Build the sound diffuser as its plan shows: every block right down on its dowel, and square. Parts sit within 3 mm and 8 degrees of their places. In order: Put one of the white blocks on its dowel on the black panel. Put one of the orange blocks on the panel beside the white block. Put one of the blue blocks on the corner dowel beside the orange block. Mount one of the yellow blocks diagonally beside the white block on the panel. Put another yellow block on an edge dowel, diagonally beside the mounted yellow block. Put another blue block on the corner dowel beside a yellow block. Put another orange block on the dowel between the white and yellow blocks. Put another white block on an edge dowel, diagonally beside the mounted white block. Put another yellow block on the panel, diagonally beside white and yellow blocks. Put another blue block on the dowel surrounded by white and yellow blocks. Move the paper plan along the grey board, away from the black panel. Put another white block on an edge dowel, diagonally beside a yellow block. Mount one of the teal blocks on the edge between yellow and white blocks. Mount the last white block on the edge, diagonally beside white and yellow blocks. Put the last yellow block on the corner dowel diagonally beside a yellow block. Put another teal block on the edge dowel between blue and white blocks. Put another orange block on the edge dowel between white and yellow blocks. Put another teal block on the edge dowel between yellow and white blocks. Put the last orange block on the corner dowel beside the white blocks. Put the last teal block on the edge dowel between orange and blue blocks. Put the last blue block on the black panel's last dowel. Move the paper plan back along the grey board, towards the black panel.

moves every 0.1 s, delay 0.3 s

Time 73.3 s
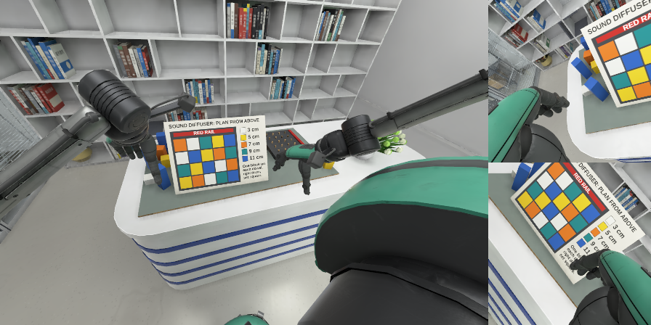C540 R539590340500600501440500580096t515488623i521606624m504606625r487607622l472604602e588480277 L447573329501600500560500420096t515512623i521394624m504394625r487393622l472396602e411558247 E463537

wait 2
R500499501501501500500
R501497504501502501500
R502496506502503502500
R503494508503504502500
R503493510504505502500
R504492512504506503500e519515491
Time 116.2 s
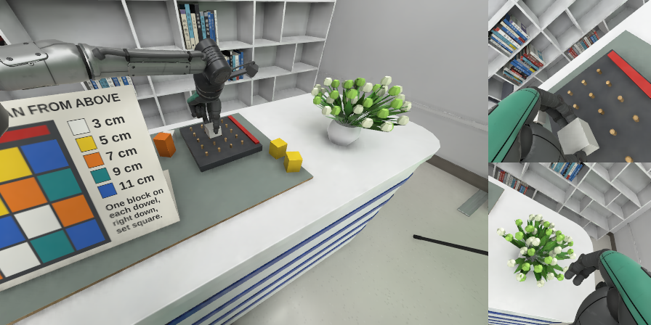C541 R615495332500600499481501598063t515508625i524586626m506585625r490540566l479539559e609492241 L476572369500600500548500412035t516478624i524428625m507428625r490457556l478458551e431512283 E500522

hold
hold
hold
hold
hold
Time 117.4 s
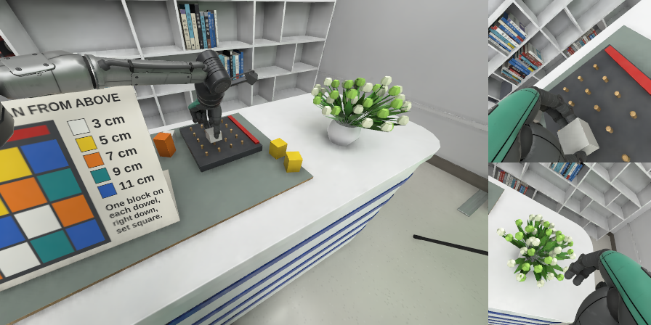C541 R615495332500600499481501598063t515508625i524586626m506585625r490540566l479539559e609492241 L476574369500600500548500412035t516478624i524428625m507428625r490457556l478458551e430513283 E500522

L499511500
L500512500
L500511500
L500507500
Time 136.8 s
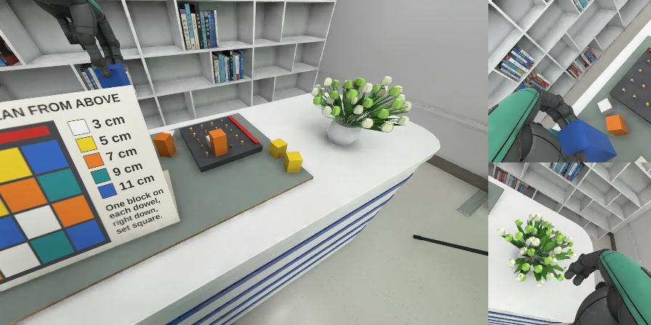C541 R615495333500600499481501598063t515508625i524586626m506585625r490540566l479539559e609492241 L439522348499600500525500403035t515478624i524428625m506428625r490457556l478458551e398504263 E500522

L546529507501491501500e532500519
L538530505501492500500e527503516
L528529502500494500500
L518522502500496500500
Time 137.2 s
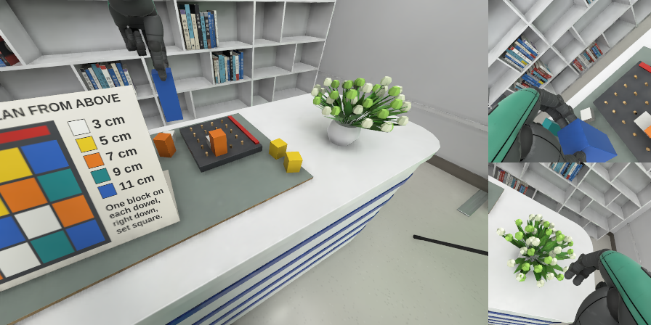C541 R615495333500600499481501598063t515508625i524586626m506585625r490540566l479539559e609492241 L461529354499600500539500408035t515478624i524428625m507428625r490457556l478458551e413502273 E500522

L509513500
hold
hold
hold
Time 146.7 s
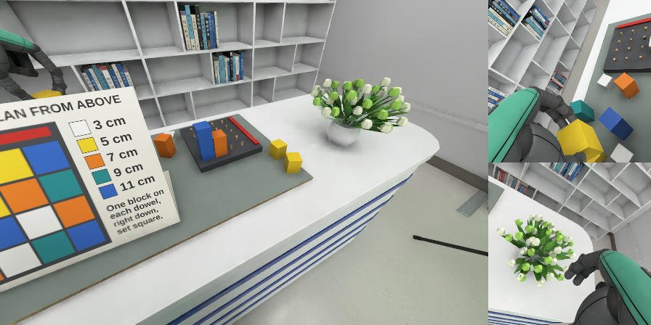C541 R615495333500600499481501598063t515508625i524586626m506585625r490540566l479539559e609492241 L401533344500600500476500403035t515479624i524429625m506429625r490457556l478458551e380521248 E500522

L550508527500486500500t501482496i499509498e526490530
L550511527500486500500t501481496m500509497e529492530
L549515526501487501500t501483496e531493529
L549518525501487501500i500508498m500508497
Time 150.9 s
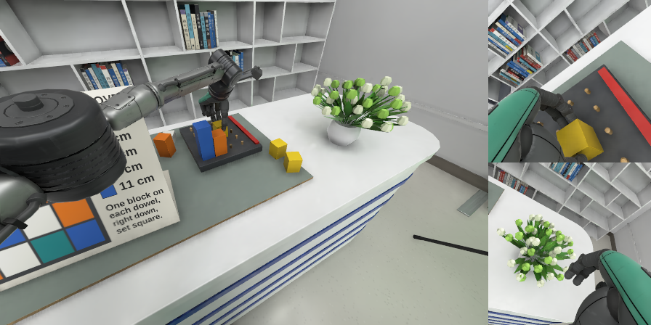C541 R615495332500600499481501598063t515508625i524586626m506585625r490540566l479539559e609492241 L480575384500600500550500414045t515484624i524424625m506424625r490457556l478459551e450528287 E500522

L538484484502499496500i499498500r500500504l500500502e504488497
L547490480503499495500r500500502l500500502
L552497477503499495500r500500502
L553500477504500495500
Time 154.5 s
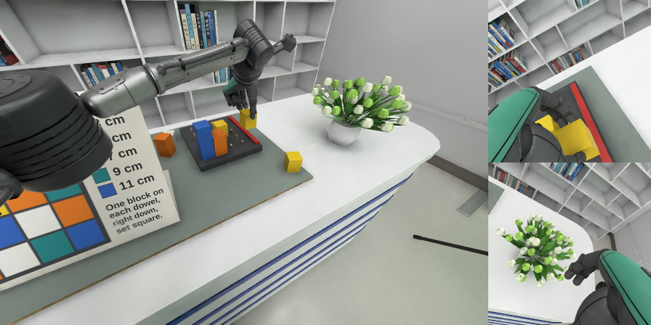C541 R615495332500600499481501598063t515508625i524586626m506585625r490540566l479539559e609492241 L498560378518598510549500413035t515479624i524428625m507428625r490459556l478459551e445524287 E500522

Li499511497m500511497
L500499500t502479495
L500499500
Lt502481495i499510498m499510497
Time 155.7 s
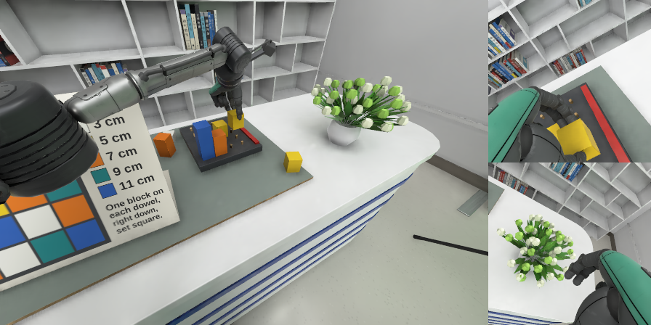C541 R615495332500600499481501598063t515508625i524586626m506585625r490540566l479539559e609492241 L494566379518598510549500413035t515478624i524429625m506429625r490457556l478459551e441527287 E500522

L499513500
L499511499
L500509499
L500504500
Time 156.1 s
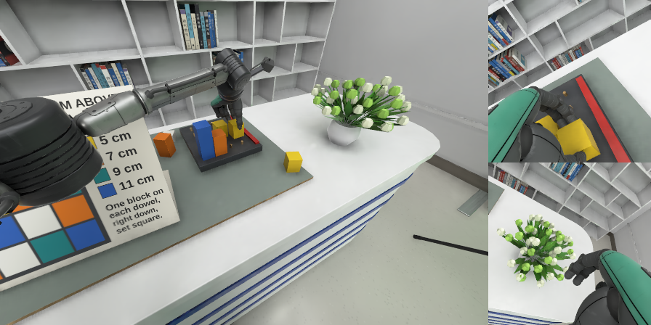C541 R615495332500600499481501598063t515508625i524586626m506585625r490540566l479539559e609492241 L494574379518598510549500413035t515478624i524429625m507429625r490457556l478459551e440531287 E500522

Lt501480495m499509497
hold
hold
Lt501490498i499505499m500505499
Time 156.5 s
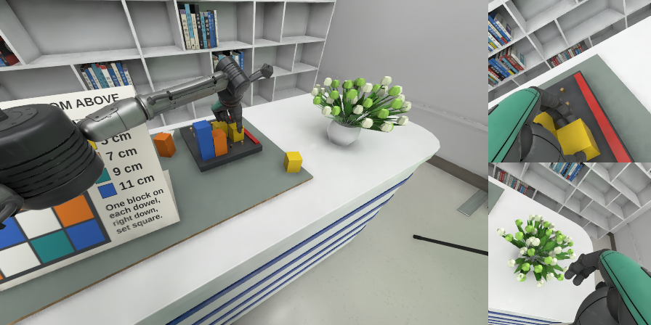C541 R615495332500600499481501598063t515508625i524586626m506585625r490540566l479539559e609492241 L494575379518598510549500413035t515478624i524429625m506429625r490457556l478459551e440532287 E500522

L500499500t500499500i500500501m501500500
Lt500501500i500499500m500499500
Lt500501500i500498500m500498500
Lt500502500m500498500
L499497499t500502500i500497500m500497500e500494501
L497488499t500508500i500492500m500492500r500500503l500500502
L493478498t500511500i500489500m500489500r500501504l500501503
L484467495t500509500r500502507l501502506
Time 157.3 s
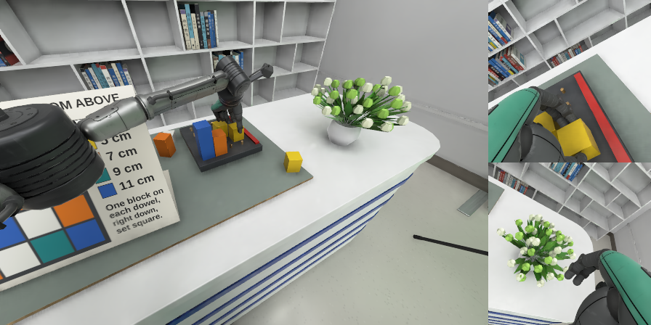C541 R615495332500600499481501598063t515508625i524586626m506585625r490540566l479539559e609492241 L494575379518598510549500413041t515481624i524426626m507425626r490457556l478459551e440531287 E500522

L474460492l501502505
L463460490499499500500r500499503l500500503
L456465488r500500502l500500502
L450473486r500500502l500500502e457488487
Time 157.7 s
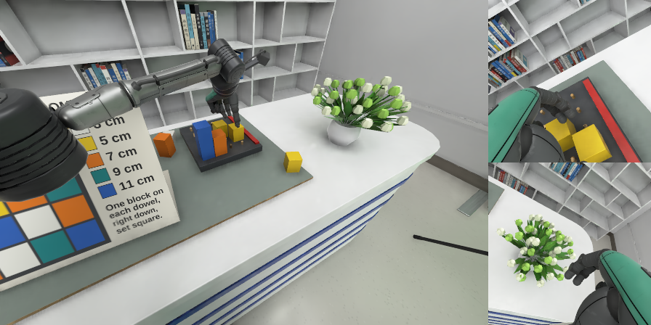C541 R615495332500600499481501598063t515508625i524586626m506585625r490540566l479539559e609492241 L487564378518598511549501413062t515492624i524415626m507415626r490459563l479461557e434526286 E500522

L447480485
L445486483
L444490482r500501501
L444493481
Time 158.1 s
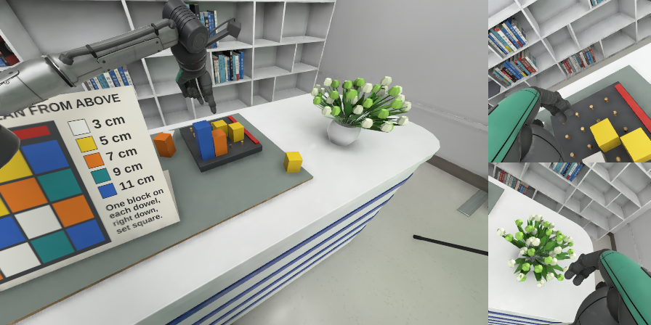C541 R615495333500600499481501598063t515508625i524586626m506585625r490540566l479539559e609492241 L469552373517598510550500413062t515492624i524415626m507414626r490459565l478461559e417522281 E500522

L444496481e460502473
L445499479e461502469
L445500478
L445501477
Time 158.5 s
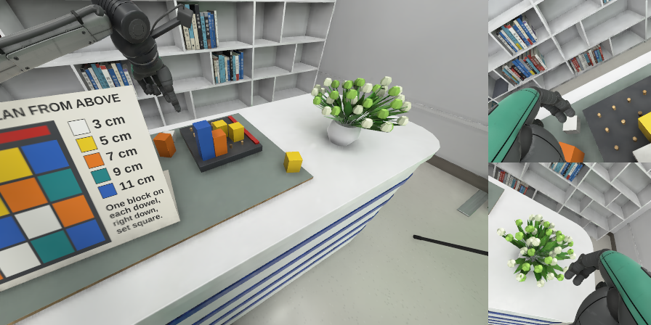C541 R615495332500600499481501598063t515508625i524586626m506585625r490540566l479539559e609492241 L443549365517598510550500413062t515492624i524415626m507414626r490460566l478461559e400523272 E500522

L445502478
L446502479500499500500
L445502479
L445501480
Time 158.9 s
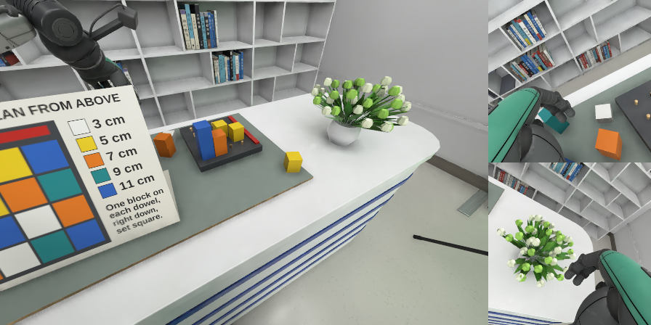C541 R615495332500600499481501598063t515508625i524586626m506585625r490540566l479539559e609492241 L421549356517598510550500413062t515492624i524415626m507414626r490460566l478461559e386526258 E500522

L444501480e483502467
L444501482
L444500482
L444501483
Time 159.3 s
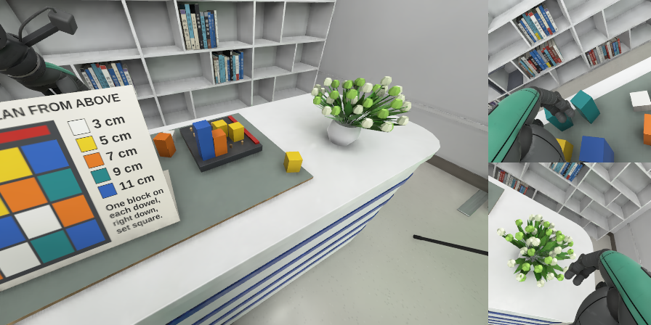C541 R615495332500600499481501598063t515508625i524586626m506585625r490540566l479539559e609492241 L401550349517598510550500414062t515492624i524415626m507414626r490460566l478461559e377528245 E500522

L444501482
L443502483
L443502482
L444503482
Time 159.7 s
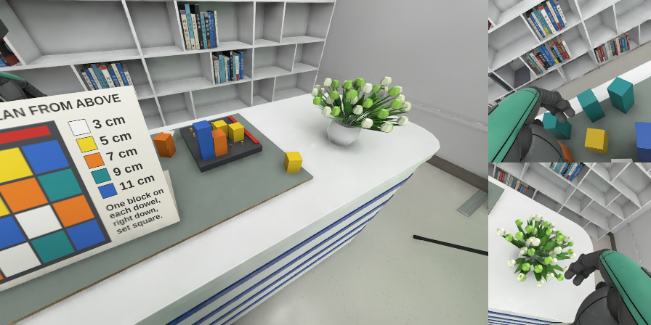C541 R615495333500600499481501598063t515508625i524586626m506585625r490540566l479539559e609492241 L379551342517598510550500413062t515492624i524415626m507414626r490460566l478461559e373530234 E500522

L444503482
L445504482500499500500
L444506482
L445508482
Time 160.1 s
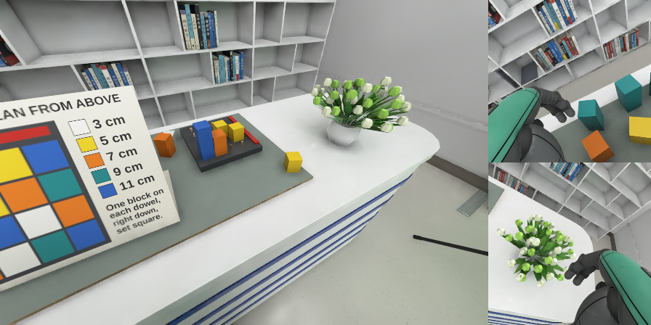C541 R615495333500600499481501598063t515508625i524586626m506585625r490540566l479539559e609492241 L356552335518598510550500413062t515492624i524415626m507414626r490460566l478461559e372530229 E500522

L446511482
L450512483
L455513485
L466513489
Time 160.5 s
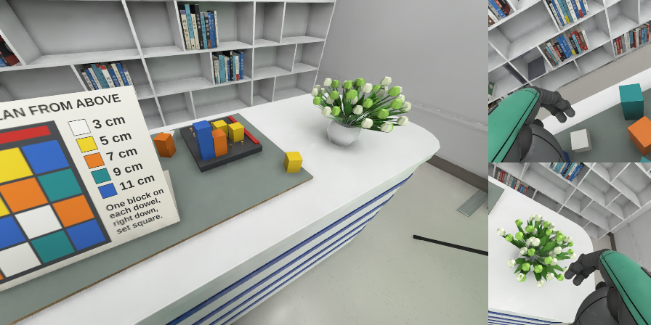C541 R615495333500600499481500598063t515508625i524586626m506585625r490540566l479539559e609492241 L331556327518598510551500414062t515492624i524415626m507414626r490460566l478461559e372531229 E500522

L477512493
L488507496
hold
hold
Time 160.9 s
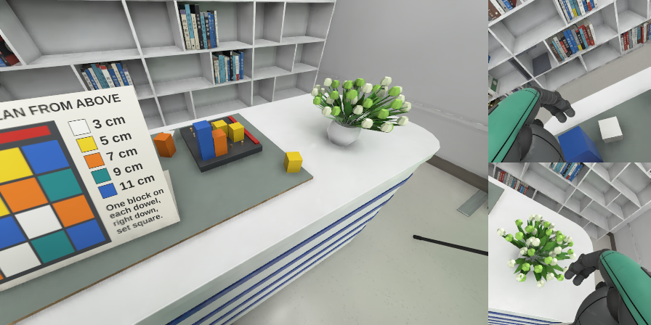C541 R615495333500600499481501598063t515508625i524586626m506585625r490540566l479539559e609492241 L319560324518598510551500414062t515492624i524415626m507414626r490460566l478461559e373531233 E500522

hold
hold
hold
L500500500e499496498
Le499494498
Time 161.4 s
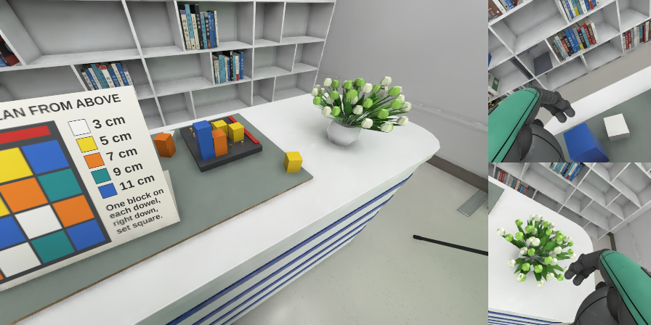C541 R615495333500600499481501598063t515508625i524586626m506585625r490540566l479539559e609492241 L318561323518598510551500414062t515492624i524415626m507414626r490460566l478461559e373531233 E500522

L500499500501500499500
L500500500e499496499
L500501500e499495498
Le499494498
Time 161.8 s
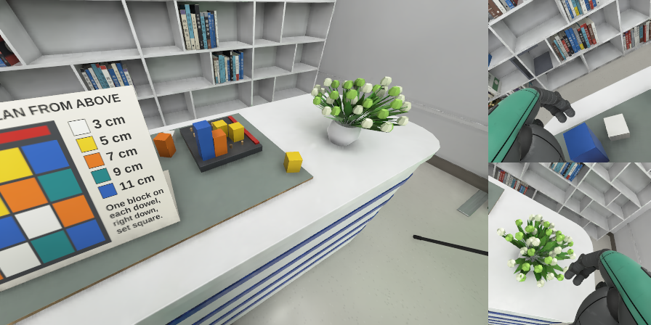C541 R615495333500600499481501598063t515508625i524586626m506585625r490540566l479539559e609492241 L318561323518598511551500414062t515492624i524415626m507414626r490460566l478461559e373529233 E500522

hold
hold
hold
hold
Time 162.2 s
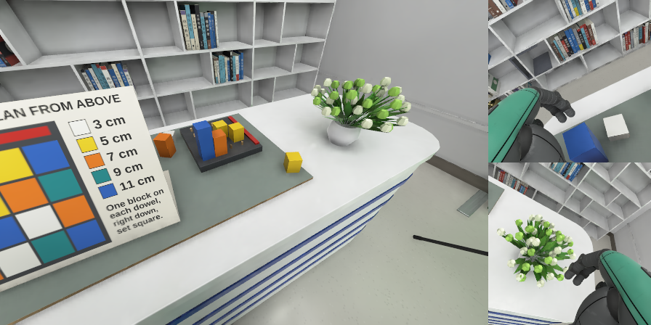C541 R615495333500600499481500598063t515508625i524586626m506585625r490540566l479539559e609492241 L318561324518598511551500414062t515492624i524415626m507414626r490460566l478461559e373528233 E500522

hold
L500506500t500497500i500502500m500502500
L500511501500499500500t500492500i500507500m500508500
L499514501t500488500i500511500m500512500
L500511501t500488500i500512500m500512500
L500507500t500497500i500502500m500502500
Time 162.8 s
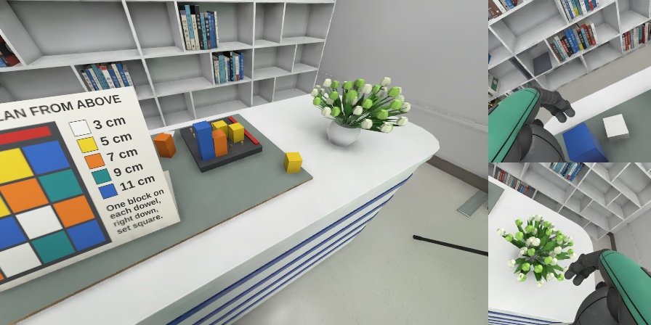C541 R615495333500600499481501598063t515508625i524586626m506585625r490540566l479539559e609492241 L318563324518598511551500414060t515491624i524416626m507415626r490460566l478461559e373529233 E500522

Lt501484497i499508498m499508497r500500498l501500499
Lt503469490i498516496m499515494r500500497l501500497
L500498500t504459484i498522494m499522492
L501488500t504461484r500500497l501500497
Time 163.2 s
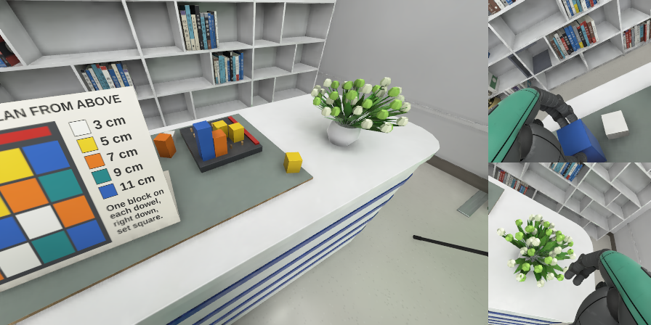C541 R615495333500600499481501598063t515508625i524586626m506585625r490540566l479539559e609492241 L318567324518598511552500414039t515480624i524426626m507426626r490460566l478461559e373529232 E500522

L504475501t504462485i498521494r500500497
L512461503t503466488i498519495m499518494l500500498
L521454505t502472491i498515496m500515495r500500497l500500498
L533456508500501500500t502478494i499512498m500512497l500500498
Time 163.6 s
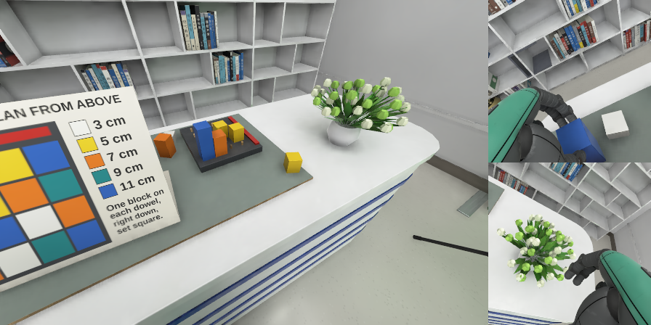C541 R615495333500600499481501598063t515508625i524586626m506585625r490540566l479539559e609492241 L318563324518598511552500414033t515477624i524428625m506428625r490460562l479461556e373528232 E500522

L542463511t501483496i499509499m500509498r500499497l500499498
L550473513t501487497i500507499m499507498l500499498
L553479514t500490498i500506499m500506498r500499498
L556486514t500492499i500505499m500505499r500499499l500499499
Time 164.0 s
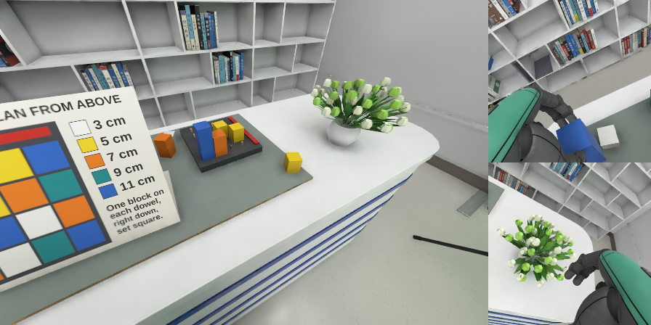C541 R615495333500600499481501598063t515508625i524586626m506585625r490540566l479539559e609492241 L328548326518598511551500414034t515477624i523428625m507428625r490460559l479461553e373526231 E500522

L557489515t500489498l500499499
L557492515t501485497i499507499m500507498r500499499e502495504
L557492515r499499499e503493507
L558492515500501500500t501483496i499509498m499509497r499499499e504492510
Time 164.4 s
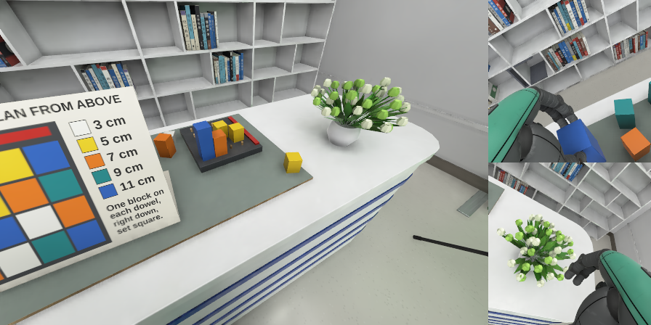C541 R615495333500600499481501598063t515508625i524586626m506585625r490540566l479539559e609492241 L349540332517598511551501414036t515479624i524428626m507428625r490459557l478459552e373526229 E500522

L558494514499501500500r500498499e505492514
L557493515e506491517
L557493515e508488519
L557492515e510487522
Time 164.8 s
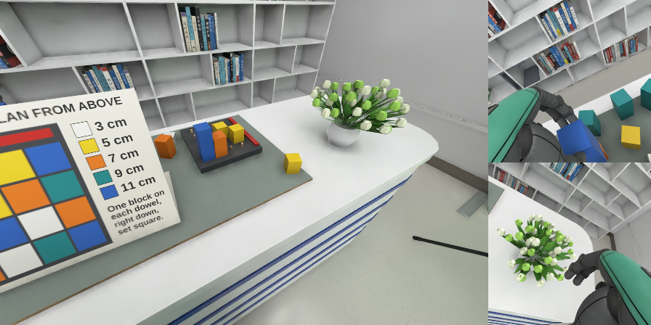C541 R616496333500600499481501598063t515508625i524586626m506585625r490540566l479539559e609492241 L372538338517598511551501414035t515479624i524429626m506428625r490458556l478459551e374524233 E500522

L557492515e512486524
L557493515500501500500e514485525
L557493515
L557493514
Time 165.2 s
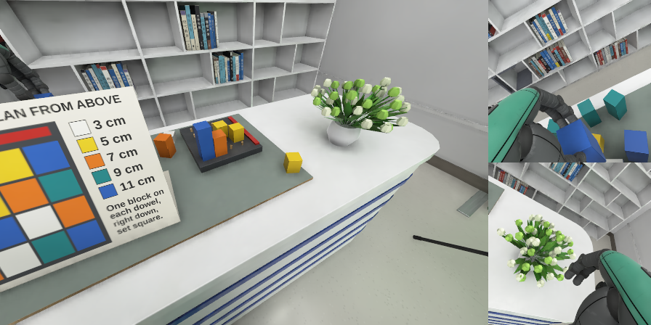C541 R615495333500600499481501598063t515508625i524586626m506585625r490540566l479539559e609492241 L398534345517598510551500414035t514479624i524429625m506428625r490457556l478459551e378518242 E500522

L557493514
L557493515e525483528
L557493515
L557492515
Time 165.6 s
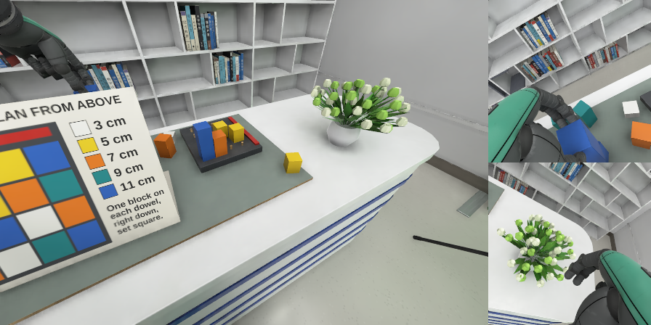C541 R615495333500600499481501598063t515508625i524586626m506585625r490540566l479539559e609492241 L419532350517598510550500413035t514479624i524429625m506428625r490457556l478459551e385513253 E500522

L557492515
L557493515501501500500e537486526
L557493515t503483496
L557492514
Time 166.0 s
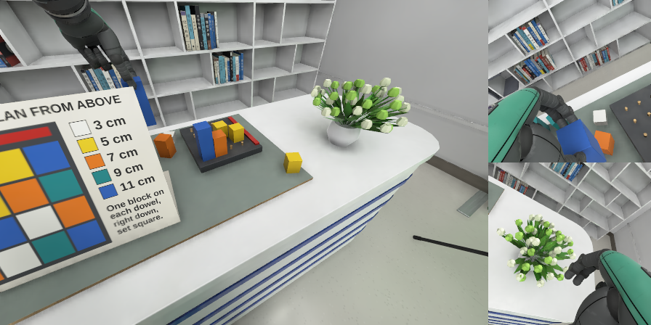C541 R615495333500600499481501598063t515508625i524586626m506585625r490540566l479539559e609492241 L445530357518598510550500413035t514479624i524429625m506428625r490457556l478459551e398507265 E500522

L557494514
L557497515e549494519
L557502515t501482496e552496517
L556509514e551502515
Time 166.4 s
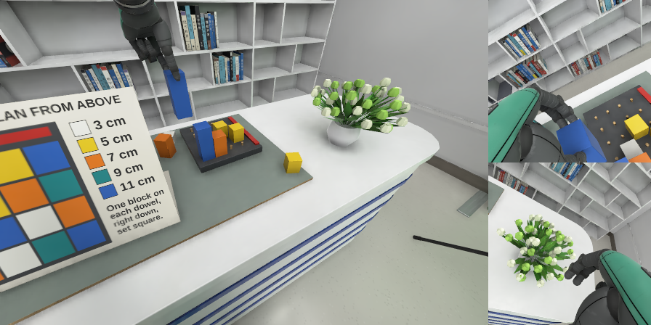C541 R615495333500600499481501598063t515508625i524586626m506585625r490540566l479539559e609492241 L468527363518598510549500413035t516479624i524429625m506429625r490457556l478459551e415503274 E500522

L552517513e548507513
L541528511501501500500t501483496e535511510
L529535508
L515534505
